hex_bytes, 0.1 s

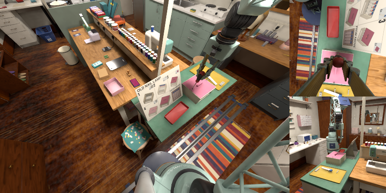R 406 490 507, 0 100 0, -56 0 83, 31. Base. Camera 1565, 0 83 55, 100 0 0

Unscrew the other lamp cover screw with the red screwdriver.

7FD80E8057FB8009E6FFF800800800
